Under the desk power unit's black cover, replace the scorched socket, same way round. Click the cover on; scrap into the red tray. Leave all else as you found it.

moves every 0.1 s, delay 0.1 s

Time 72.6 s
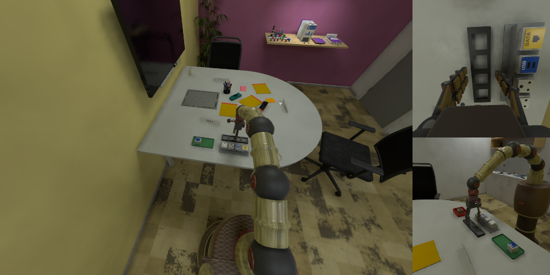C552 R564732434500600499483499401073e558609343

R500518498
R500513498501500500478
R501507498
R501502499
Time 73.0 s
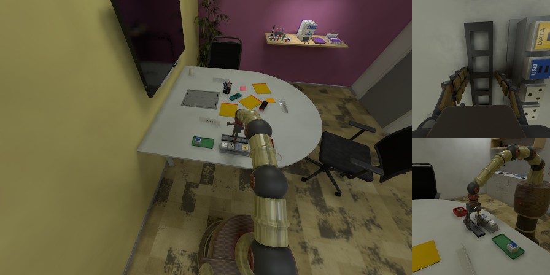C552 R564740434500600500483500401073e558614344

R501499499
hold
R501498499500500500479
hold
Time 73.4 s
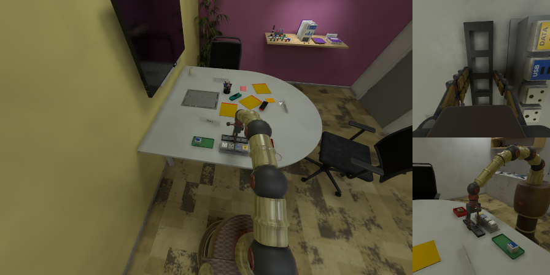C552 R564740434500600500483500401058e558615345

hold
R500498498
hold
hold
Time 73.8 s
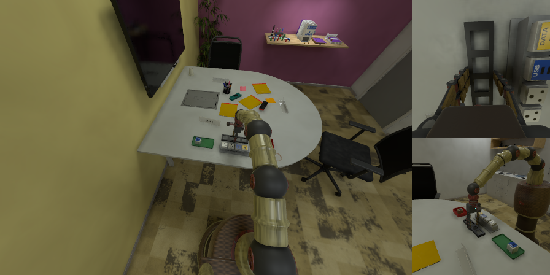C552 R564740434500600500483500401058e558615345

hold
R501489499
R501478499
R501465499
R501461498
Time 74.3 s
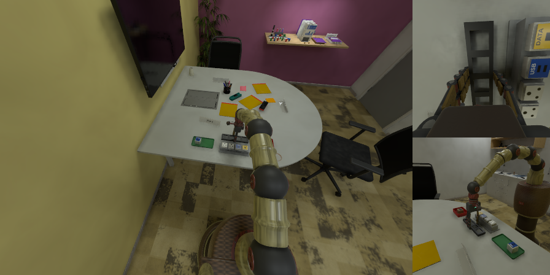C552 R564736434500600500483500401058e558612344

R501463499
R501472499
R501485499
hold
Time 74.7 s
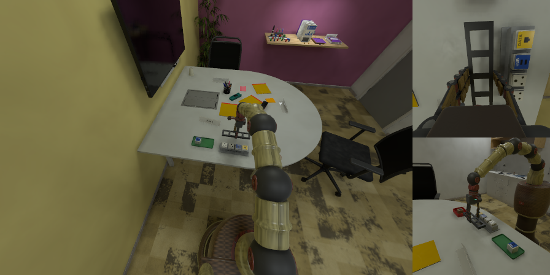C552 R564723434500600500483500401058e558603342

hold
hold
hold
R499498489
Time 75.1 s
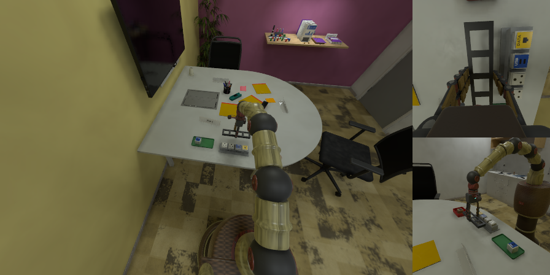C552 R564722434500600500483500401058e558602341

R497498478
R494497465
R493497457
R492498453
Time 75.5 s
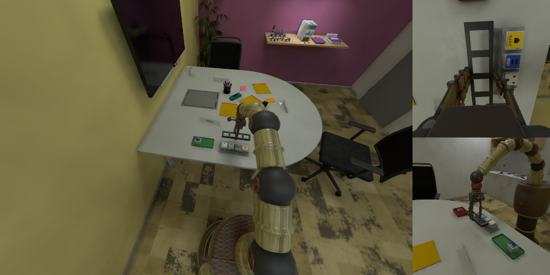C552 R562722426500600500483500401058e557595337

R493499456
R495501467
R497504478
R499507489
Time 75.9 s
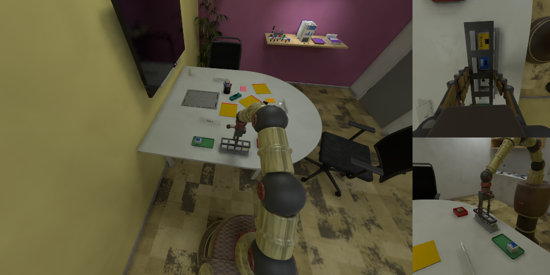C552 R560722410500600501483501401058e556583331

R500508496
R500510498
R500509498
R501504498
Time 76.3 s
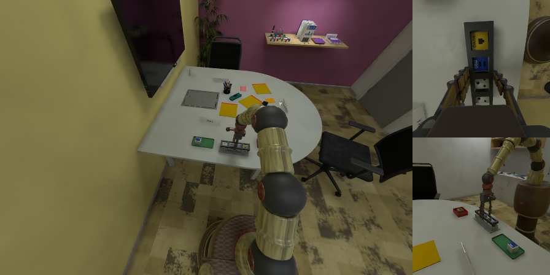C552 R559726407500600500483500401058e556585331

R501500499
hold
hold
hold
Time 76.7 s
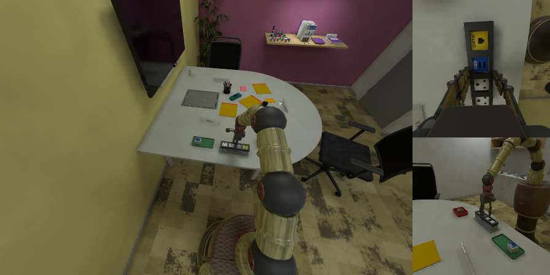C552 R559728407500600500483500401058e556585331

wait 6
R501501499
R501503499
R501506499
R501506499
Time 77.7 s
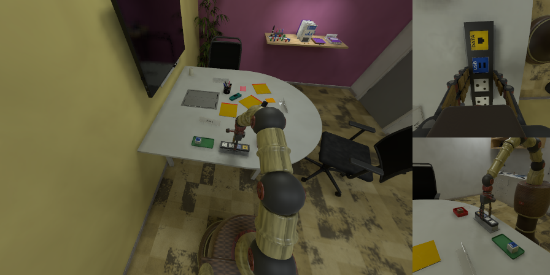C552 R559729407500600500483500401058e556586331

R500508498
R501510498
R501511498
hold
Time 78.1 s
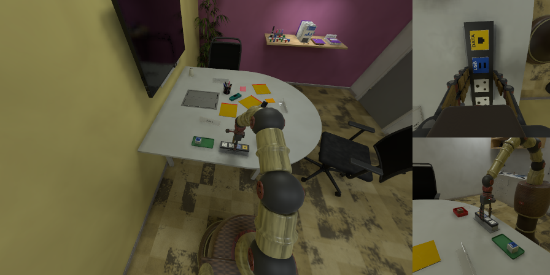C552 R559730409500600500483500401058e556588334

hold
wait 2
R501508498
R501504498
R501500498
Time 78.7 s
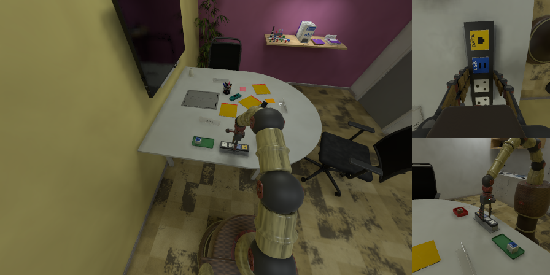C552 R559730409500600500483500401058e556588334

R501497498
R501496498
hold
hold
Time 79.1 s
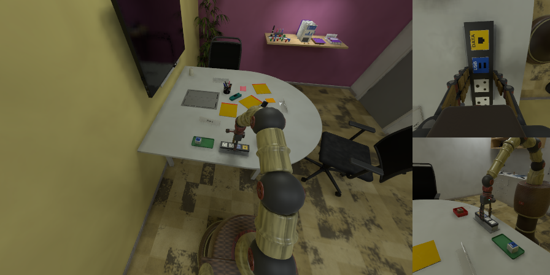C552 R559730407500600500483500401058e556587332

R501496499500500500518
hold
hold
hold
hold
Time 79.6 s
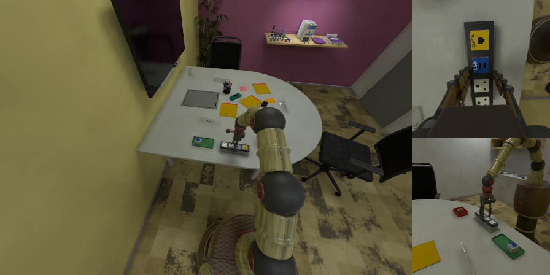C552 R559730407500600500483500401058e556587331

hold
hold
hold
R500495499500500500503
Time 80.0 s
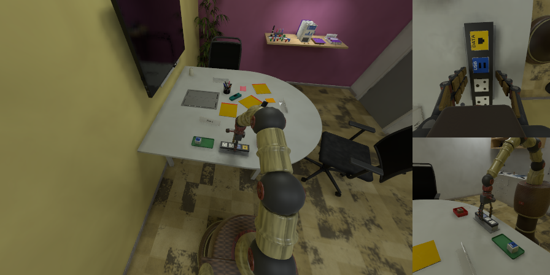C552 R559729407500600500483500401076e556587332

R501488498
R501478498500500500506
R501469497
R500462492500500501510
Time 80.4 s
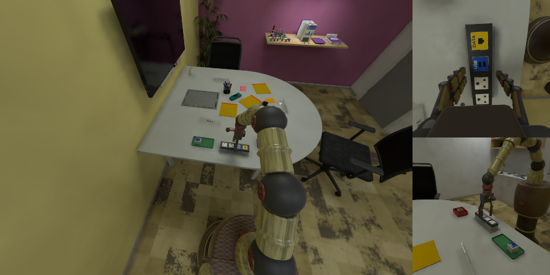C552 R559725407500600500483500401082e556584330

R500460482
R500463475500500500510
R499470471
R499478474499500500505
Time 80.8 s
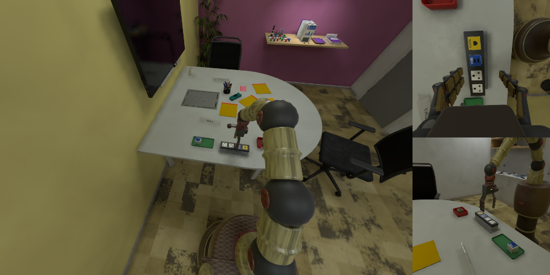C552 R559710401500600500483500401095e555571321

R499484480
R500490488
R501495493
hold
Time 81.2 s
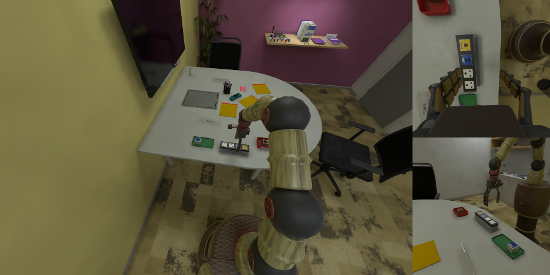C552 R558703393500600500483500401100e555564315

R501498499
hold
hold
hold
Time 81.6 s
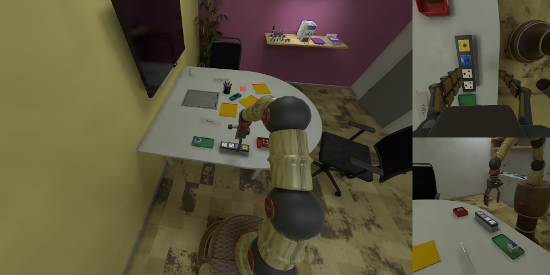C552 R558703392500600499483499401100e555564314

hold
hold
hold
hold
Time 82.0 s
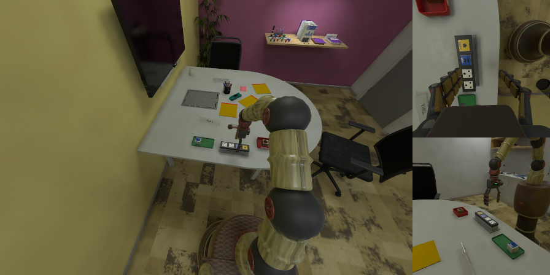C552 R558703392500600499483499401100e555564314

hold
hold
hold
hold
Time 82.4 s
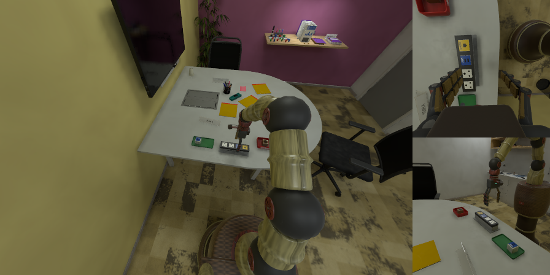C552 R558703392500600499483499401100e555564314

done
